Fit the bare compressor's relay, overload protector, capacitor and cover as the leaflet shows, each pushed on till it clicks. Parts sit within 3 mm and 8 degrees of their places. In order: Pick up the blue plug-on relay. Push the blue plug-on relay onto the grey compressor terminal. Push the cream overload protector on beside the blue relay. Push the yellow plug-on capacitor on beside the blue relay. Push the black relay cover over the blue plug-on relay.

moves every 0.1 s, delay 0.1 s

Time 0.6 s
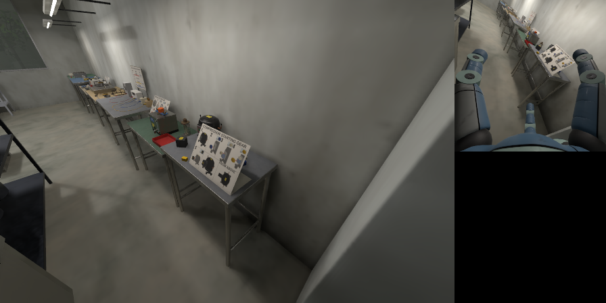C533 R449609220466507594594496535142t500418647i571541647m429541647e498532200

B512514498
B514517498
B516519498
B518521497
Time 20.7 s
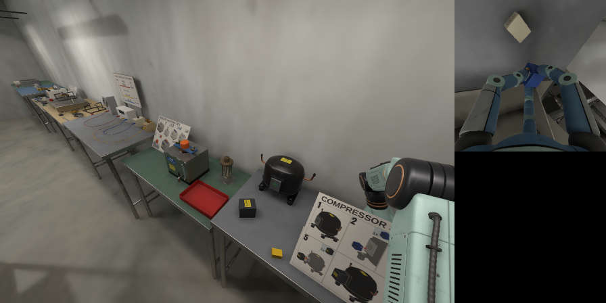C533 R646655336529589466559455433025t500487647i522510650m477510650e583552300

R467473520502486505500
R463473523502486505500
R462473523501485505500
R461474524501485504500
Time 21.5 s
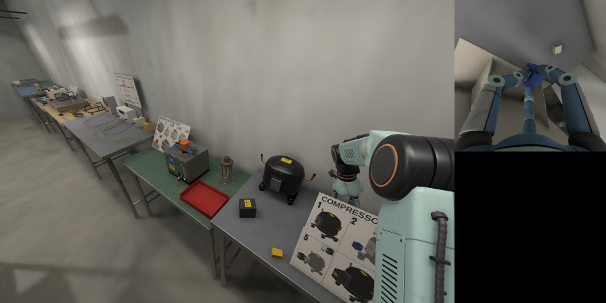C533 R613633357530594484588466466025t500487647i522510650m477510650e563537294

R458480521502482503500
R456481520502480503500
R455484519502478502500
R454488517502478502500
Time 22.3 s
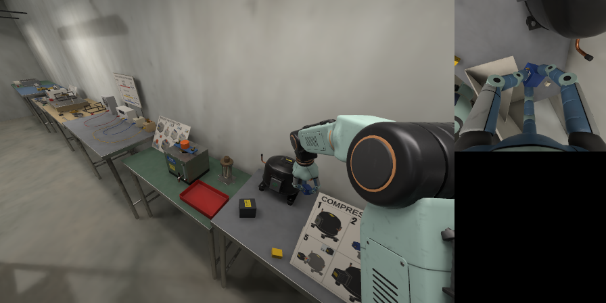C533 R572624373530595510591468527025t500487647i522510650m477510650e547529287

R452516505503476498500
R453521503502477497500
R455525502502477496500
R459529503503477496500
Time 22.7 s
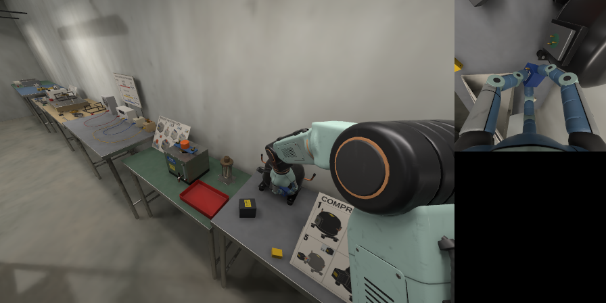C533 R552632375529593524574462556025t500487647i522510650m477510650e540529286

R465530505503478495500
R483520510502483496500
R498510513502489498500
R505503510
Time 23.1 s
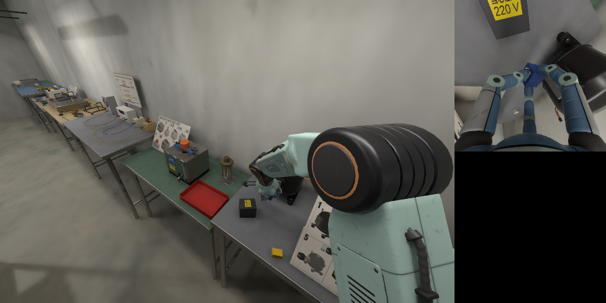C533 R543641380527590534554456572025t500487647i522510650m477510650e537532290

R503501503500499500500
R500500500
hold
R500500501
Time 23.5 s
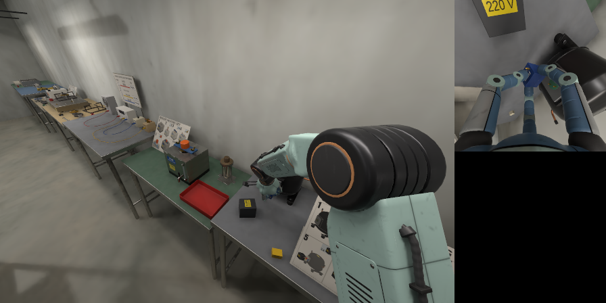C533 R543641380527590534554456572025t500487647i522510650m477510650e537532291

R503500504501501500500
R506499508501502501500
R507499510
R507500509500501500500
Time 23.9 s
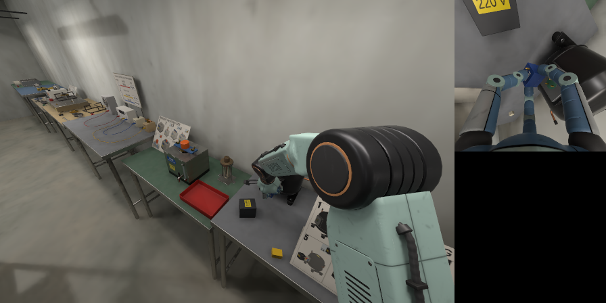C533 R545641383527590535555456571025t500487647i522510650m477510650e537533292

R504500505
hold
R500500500
hold
R501500501
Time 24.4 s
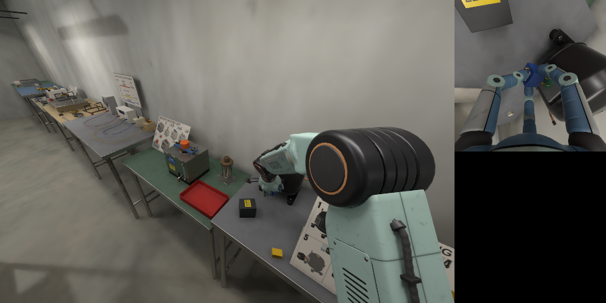C533 R547641385527590535556456571025t500487647i522510650m477510650e538534293

R504500504
R506500507500501499500
R506500508
R505500506
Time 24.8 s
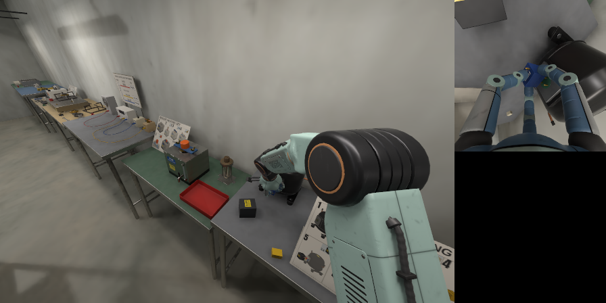C533 R549641387528590534556456570025t500487647i522510650m477510650e538535295

R503500504
hold
hold
hold
R503499503
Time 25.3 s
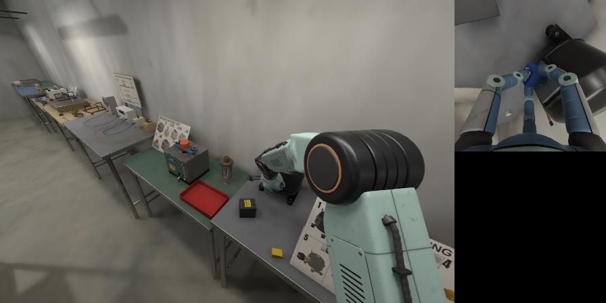C533 R549641388528590534556456570025t500487647i522510650m477510650e538536295

R505499506
R506500508
R507500510t500505498i486500496m514499496
Rt500509497
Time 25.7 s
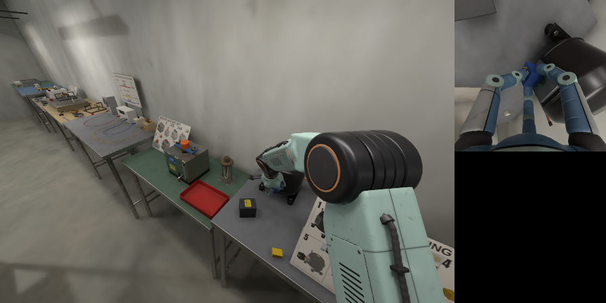C533 R551641390528590534556456570026t500484648i522506649m477506649e540537297

Rt500514495i486501496m514500496
R502501503t500520492
R499501500t500524490
R497501497t500525488
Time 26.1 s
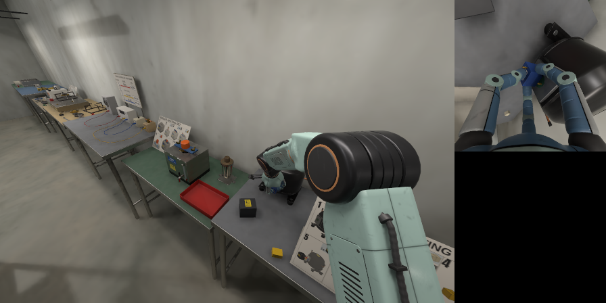C533 R551641389528590534556456570025t500486648i522506649m478507650e539536297

R497500496
R498499497
R499499499500500500500
hold
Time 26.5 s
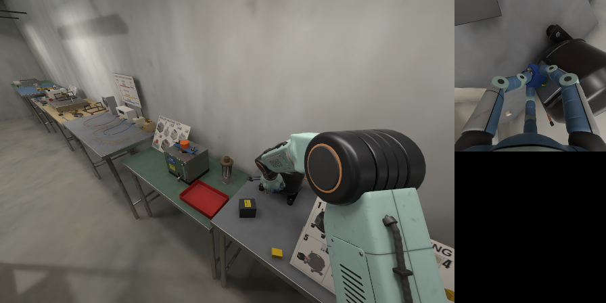C533 R549642387528590534556456570022t500495645i523513650m478514651e538536295

hold
Rt500489502
Rt500485501
R500499500t500487500
Rt500490500i486496495m514495495
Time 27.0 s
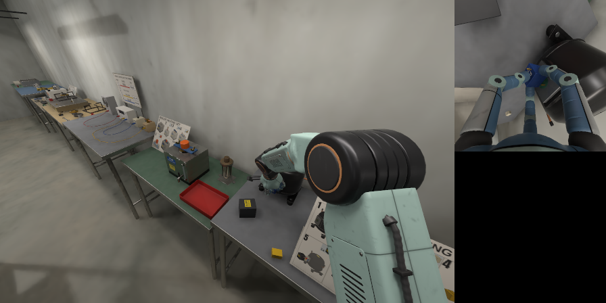C533 R549641388528590534556456570028t500484646i522511650m477512651e538536295

Rt500500501
Rt500504501
hold
hold
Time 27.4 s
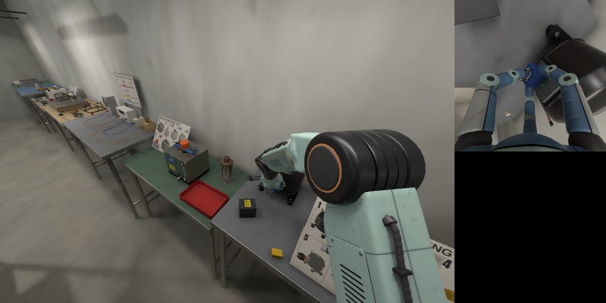C533 R549641388528590534556456570029t500483646i522511650m477512651e538536295

hold
Rt500508500i508505500m492505500
Ri513507500m487507500
Ri513507500m488507500
Ri507504499m493504499
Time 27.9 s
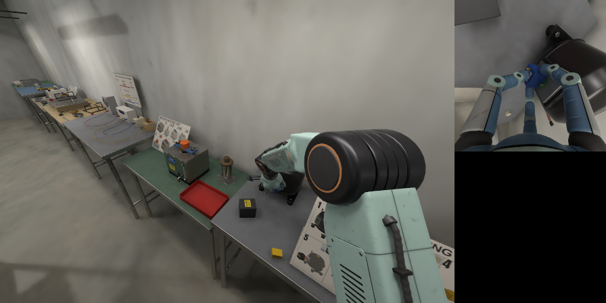C533 R549641388528590534556456570036t500491647i530516650m469516651e538535295

Ri499501498m501500498
Ri496499498m504499498
Ri497499499
Ri498499500m502499500
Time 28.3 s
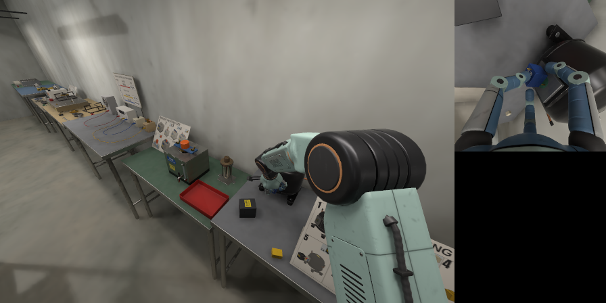C533 R549641388528590534556456570036t500492647i531517648m469517649e538535295

hold
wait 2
R497489496
R496477492t500501500
R502464493i500500499m500500499
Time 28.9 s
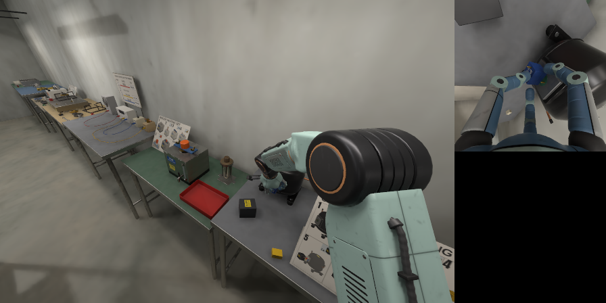C533 R548636386528590534556456570036t500492646i530517649m470517649e538533292

R512457496t500500501i501501498
R525458496500502501500t500499500m499501498
R536466494500506503500
R544480490501515507500
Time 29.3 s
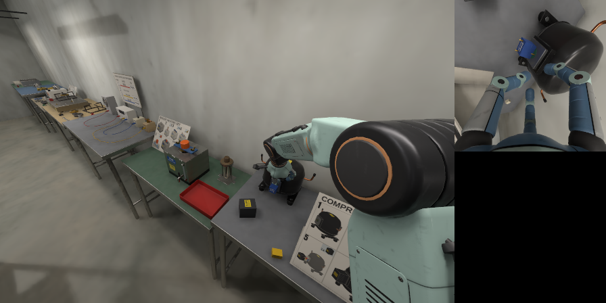C533 R558619383527590534559457568037t500492647i531517647m469517647e543527283

R548492487502524510500
R548502485502528511500
R547509484502529511500
R547515483502529510500
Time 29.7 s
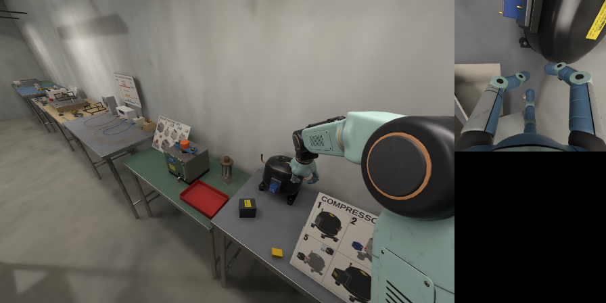C533 R579619377524593527587467537037t500492647i531518647m469518647e550525282

R547518483501528509500
R545519484501528508500
R545521484501528508500
R544522485501527507500
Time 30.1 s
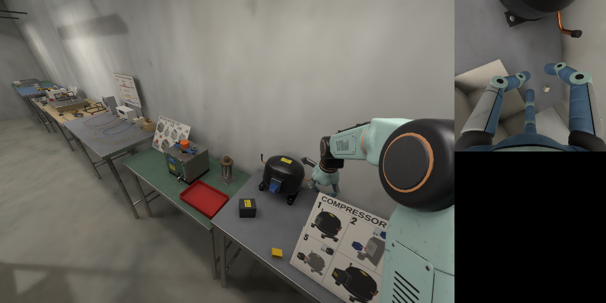C533 R599628369520596519598480497038t500492647i531518647m469518647e558528284

R544523485500526506500
R544523486500527506500
R543523487500527506500
R543524487500526505500
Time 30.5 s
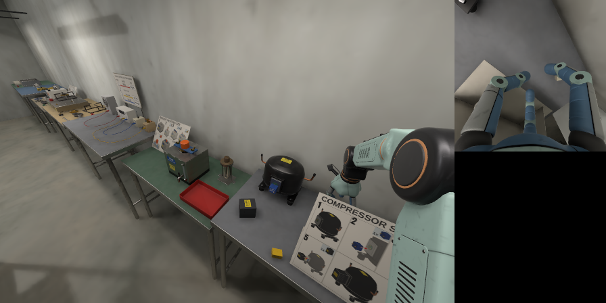C533 R618638362517598512590490458038t500492647i531518647m469518647e568534289

R544525488500526504500
R545525489500527504500
R545525489499528504500
R544525491499528503500
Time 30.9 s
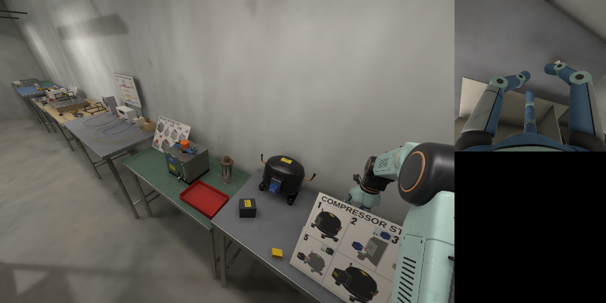C533 R637649356513599505566495425038t500492647i531518647m469518647e581544294

R541525492499528502500
R531521495498525502500
R519516498499520501500
R509509499499511500500
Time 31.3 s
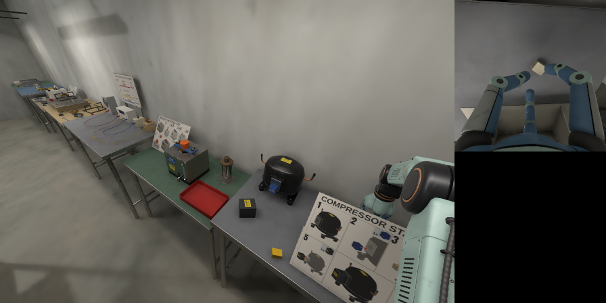C533 R651658354510599499534496406038t500492647i531518647m469518647e591556298

R502503500500504500500
hold
hold
R501510498500498499500
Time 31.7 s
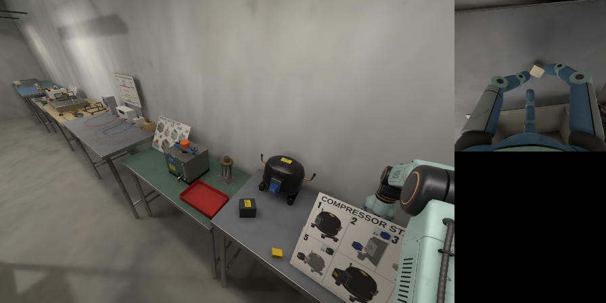C533 R651659354510600499531496405038t500492647i531518647m469518647e592557298

R503520497
R503524498501499499500
R503522499
R501513500500499500500
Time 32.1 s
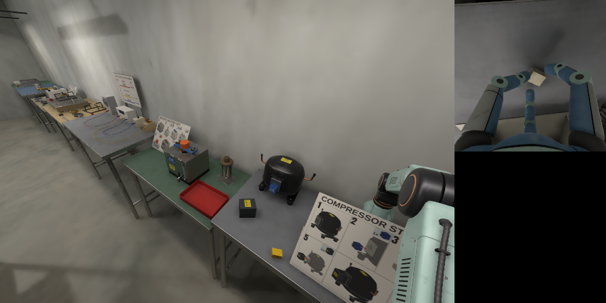C533 R653668353511599500532496406038t500492647i531518647m469518647e594561300

R500504500
hold
hold
Ri491495500m508495500
Ri491495502m508495502
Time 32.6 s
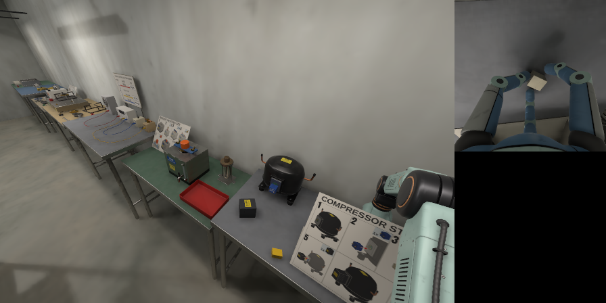C533 R653669353511599499533496406035t500492647i529517647m470517647e594561300

Ri491495502m509495502
Ri490495501m510495501
Ri488493499m512493499
Ri489494498m511494498
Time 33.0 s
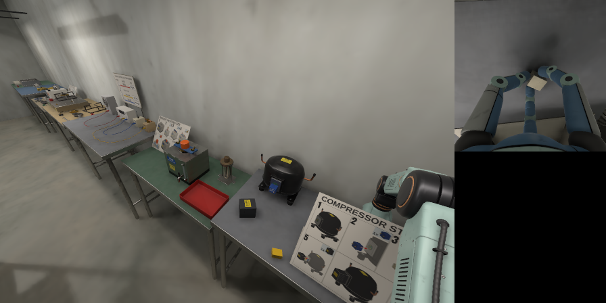C533 R653669353511599499533496406018t500491647i518510649m481511649e594561300

Ri487493496m514493496
Rt500502500i484493495m515493495
Rt500503499
Rt500505498i485496494
Rt500507497m515495494
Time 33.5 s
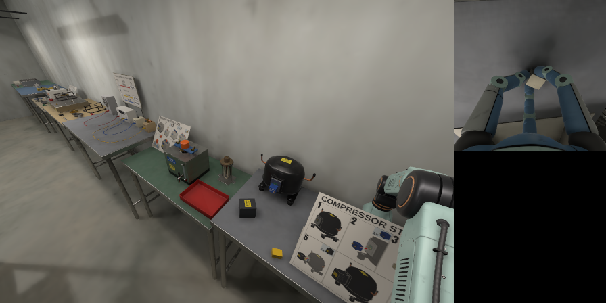C533 R653669353511599499533496406016t500491647i517507650m482508650e594561300

Rt500508496
R500500500
R500493500
R500485500
R500481500
R500483500
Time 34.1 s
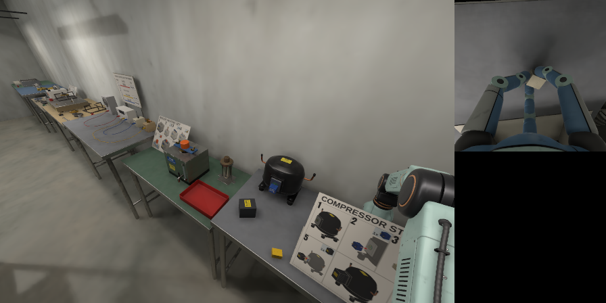C533 R653665353511599499533496406015t500492647i517508650m482508650e593559299

R501490500
R501497500
hold
hold
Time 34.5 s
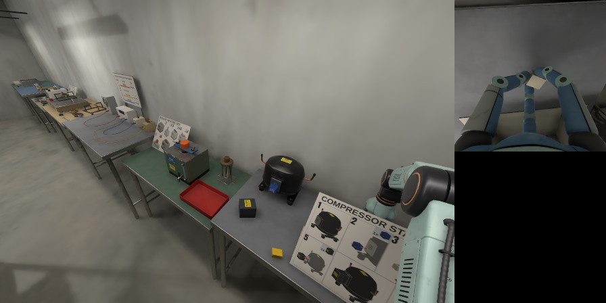C533 R653661353511599499533496406015t500492647i517508650m482508650e593557298

R490491501
R479481501
R467474502498497501500
R459472504496493503500
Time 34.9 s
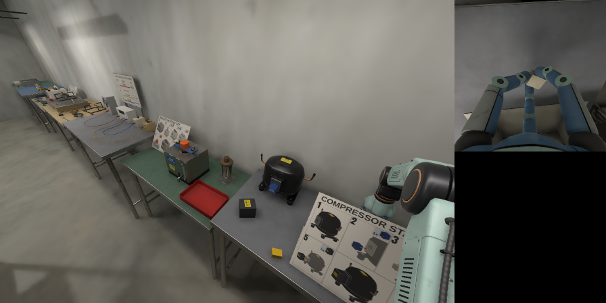C533 R647656353511599499534496406015t500492647i517508650m482508650e587551297

R456471506493488506500
R456471506490482509500
R456471507489478512500
R455472508488475513500
